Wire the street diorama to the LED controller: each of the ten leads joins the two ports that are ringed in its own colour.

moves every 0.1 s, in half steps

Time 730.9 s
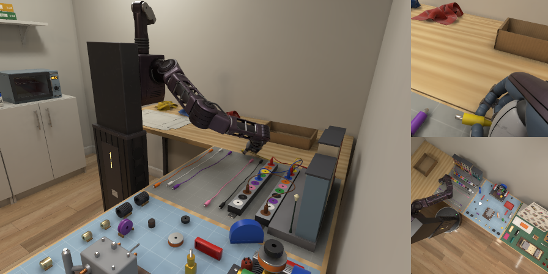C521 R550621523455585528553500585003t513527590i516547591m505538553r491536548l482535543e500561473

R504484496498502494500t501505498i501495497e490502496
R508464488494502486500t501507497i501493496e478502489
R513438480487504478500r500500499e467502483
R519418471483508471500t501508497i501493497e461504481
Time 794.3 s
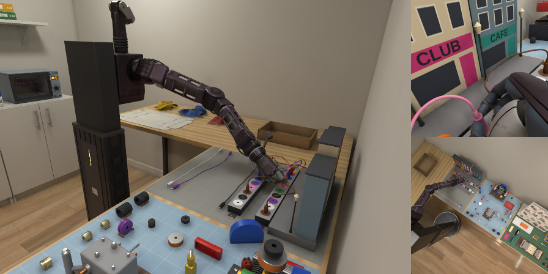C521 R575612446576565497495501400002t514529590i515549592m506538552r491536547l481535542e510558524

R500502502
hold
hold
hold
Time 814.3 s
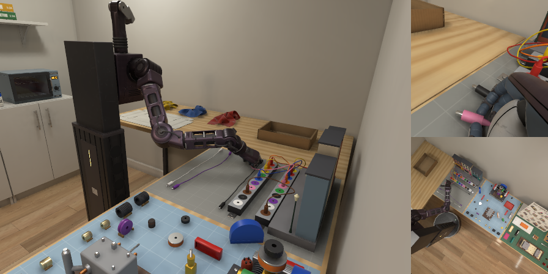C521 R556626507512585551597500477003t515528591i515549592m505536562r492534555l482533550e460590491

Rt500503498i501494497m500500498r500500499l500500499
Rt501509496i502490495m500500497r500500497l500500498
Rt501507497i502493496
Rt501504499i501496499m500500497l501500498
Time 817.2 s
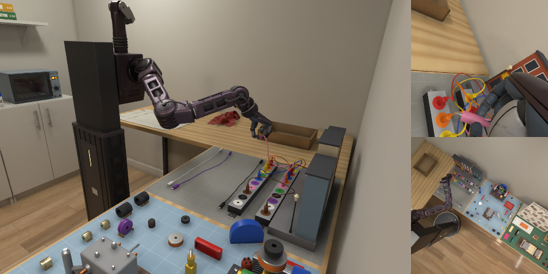C521 R557586478506599489599496515002t515528590i515547592m505537553r492536547l482535543e468561473

R502470446464482491500
R500474446464480489500e490498494
R496480448466482489500i502492495e486510498
R492488450466482487500t501508497e482524503
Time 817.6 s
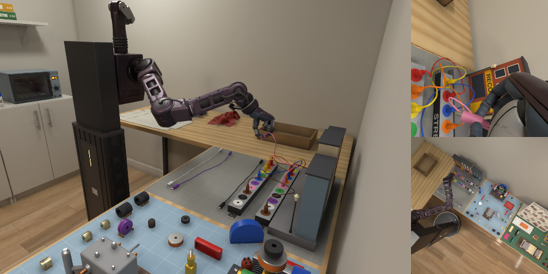C521 R558581465515593466595495530002t515528590i515547592m505537553r492536547l482535543e466560471

R489498454466482485500e474532505
R483512455466482485500e468544509
R479524457467482483500e460546509
R473538461469482481500e446544508
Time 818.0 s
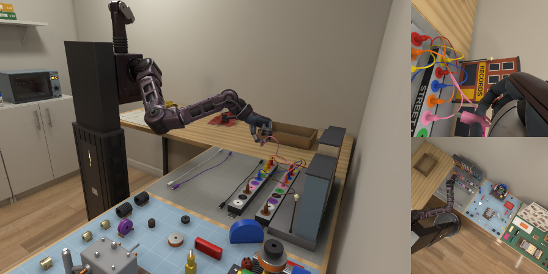C521 R555582455531579448590494544002t514528591i517547592m505537553r492536547l482535543e459569472

R467550463469482481500
R463562465471482481500
R463570467471482479500
R469572471475486481500
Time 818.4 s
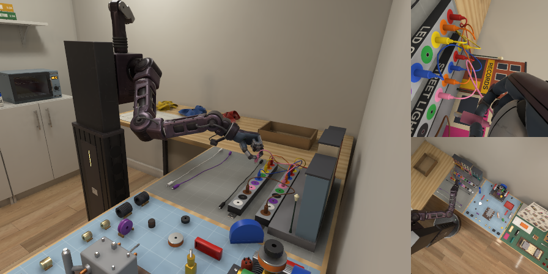C521 R548594446549561438582493557002t514528591i517547592m505537553r492536547l482535543e445576474

R477570477481488483500
R487562484488494490500
R496550490496498496500
R502534498
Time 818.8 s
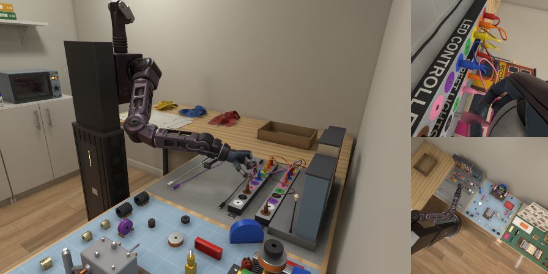C521 R545608442557551435578492562002t514528591i517547592m505537553r492536547l482535543e440577474

R502520500
R500508502
hold
Rt502509496
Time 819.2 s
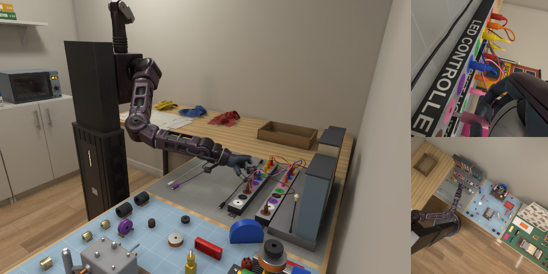C521 R546611441557551435578492562002t514528591i517547592m505537553r492536547l482535543e441576474

hold
hold
hold
R500498504
R500498506
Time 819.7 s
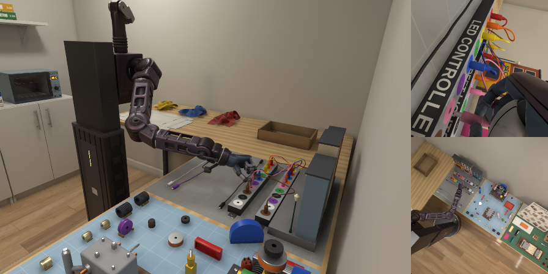C521 R546610441557551435578492562002t515528591i517547592m505537553r492536547l482535543e441576474

hold
R500498504
hold
hold
R500500506492500494500
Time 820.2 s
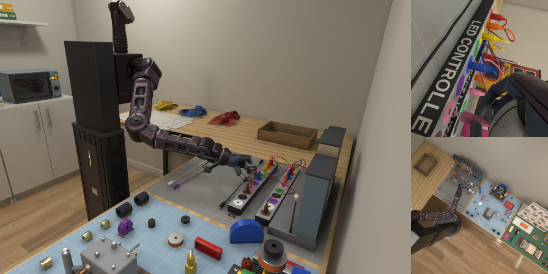C521 R546610442557551435578492562002t515528591i517547592m505537553r492536547l482535543e441576474

R500502506486500490500
R500504504490500492500
R500504504
R500502504
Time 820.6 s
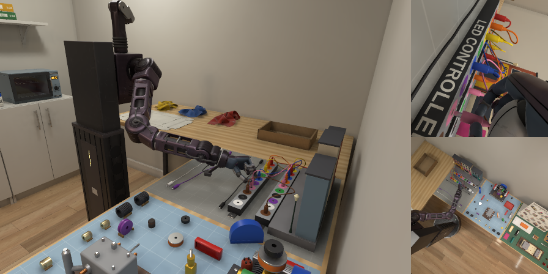C521 R546611442559544432578491562002t515528591i517547592m505537553r492536547l482535543e440578475

R500502504
R500504504t503509496i500493496
R500504502
R500504502
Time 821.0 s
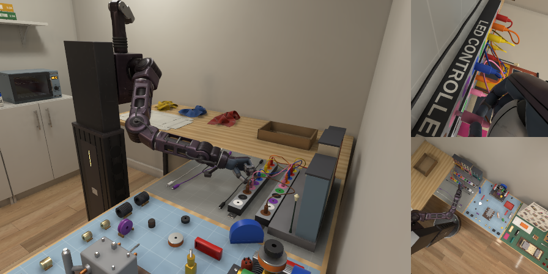C521 R546612442559544432578491562002t515528591i516547591m505537553r492536547l482535543e440577475

R500506504
Rt503510495i502492496
Rt503512494i502490495
Rt503514493i502488493
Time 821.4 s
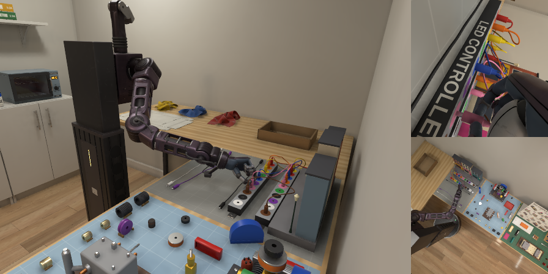C521 R546612442559544432578491562002t515528590i517547592m505537553r492536547l482535543e441577475

Rt503515492i501486491
Rt504517490i502484489
R498502502
Ri503485490
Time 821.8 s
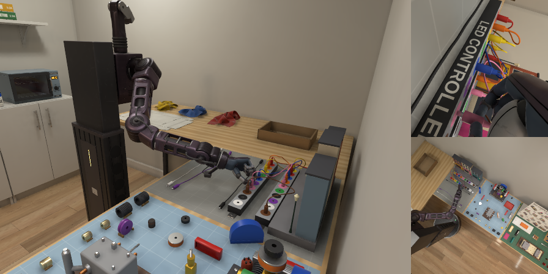C521 R546612442559544432578491562002t515528590i516547592m505537553r492536547l482535543e441577474

R500502502
R500502502
hold
hold
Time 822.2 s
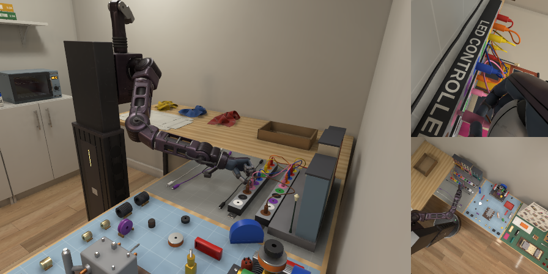C521 R546612442559544432578491562001t515528590i515547592m505537553r492536547l482535543e441576474

R500508502t504518489i504484489
R500512502
R500516502
R502518504
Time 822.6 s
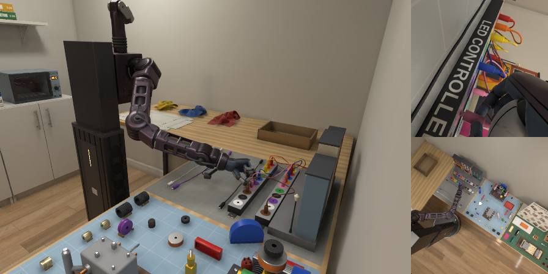C521 R546613441559543432578491562001t514529590i515547592m505537553r492536547l482535543e441575473

R498518502
R496518502
R498516502
R500514504
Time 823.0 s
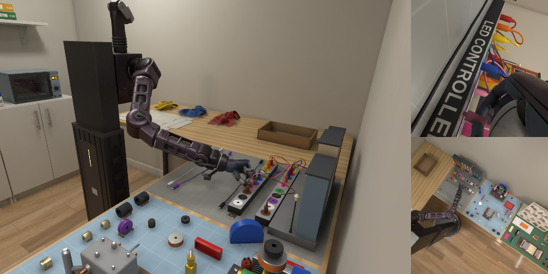C521 R546614441560543432578491562001t514529590i515547592m505537553r492536547l482535543e442572471

hold
hold
hold
R500508504
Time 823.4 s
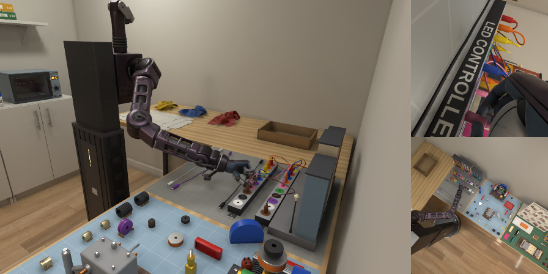C521 R546615441559544432578491563001t514529590i515547592m505537553r492536547l482535543e442573472

hold
hold
R502508506
R502510506
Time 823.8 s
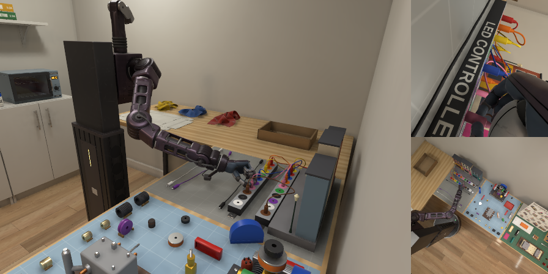C521 R546615441559544432578491562001t514529590i515547592m505537553r492536547l482535543e442573472

R500510504
R496510502
R498512504
R502512506
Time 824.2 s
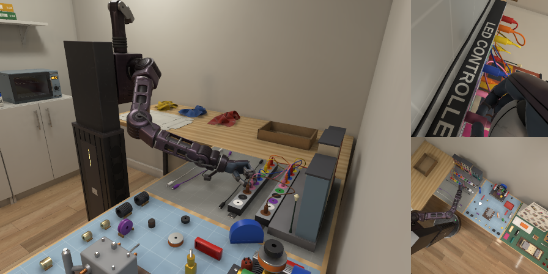C521 R546615442560543432578491563001t513529590i515547592m505537553r492536547l482535543e442573472

R502512504
R500512502
hold
hold
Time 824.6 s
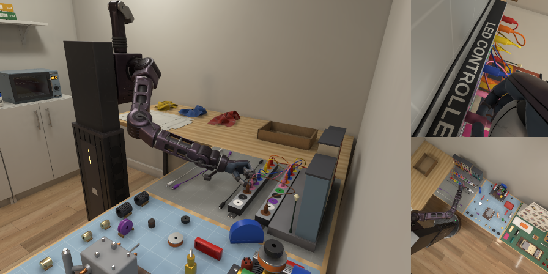C521 R546615442560543432578491563001t513529590i515547592m505537553r492536547l482535543e443572472

R500506504t505514493i503487492
R500500504t502505498i501495498
R500494506500500500500t500499500i500501500
R496486510t500497500i500503500
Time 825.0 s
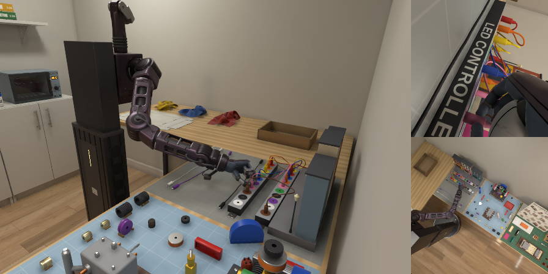C521 R546615442559544433578491562002t513528590i515547592m505537553r492536547l482535543e441575473

R485474524502502500500t499495501i499505500
R473460539504506502500t499496500
R465448545508516506500t500499500i499504500m500499503r500500501l500499502
R465442541512526508500t501501500m500500505r500499503l500499503
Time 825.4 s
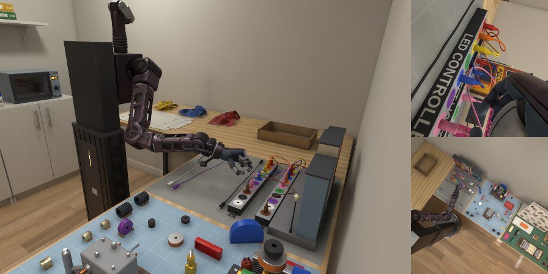C521 R540606449553549431582491556009t513524590i515553592m505537555r492536547l482535544e436590486

R471450525516532508500m500500505r500498506l500498505
R482460509520536509500m500500505r500499504l500499503
R492470498522536507500t501500500m500500504l500500502e555524538
R498476494520536507500m500500503r500500502l500500501
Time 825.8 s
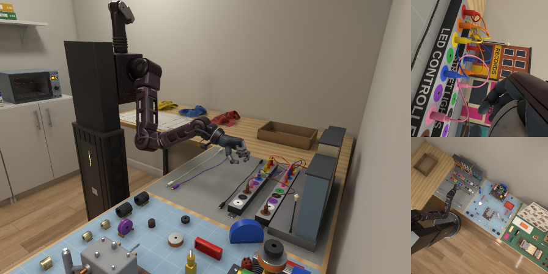C521 R536599450532562428594489532008t514525590i515554592m505537561r492534552l481534547e443598497

R500480490520534505500m500500502l500500501
R500478488522534503500l500500501
R498480488522532501500r500500502l501499502
R498482488520534501500
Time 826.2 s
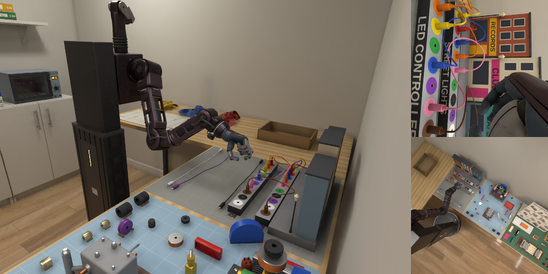C521 R535596448515572433599488509008t514525590i515554592m505536562r492534554l482533549e454598500

R498482486520534499500
R500482486522534497500
R498482486520532495500
R498482486520532495500
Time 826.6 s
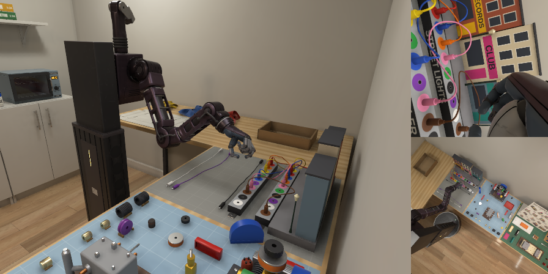C521 R534592445501582443598486483008t514525590i515554592m505536562r492534555l482532550e464596501

R499480484518534493500e563484528
R499480484518534491500e598478567
R496482486518534491500e600468571
R496484488518534491500e581462549
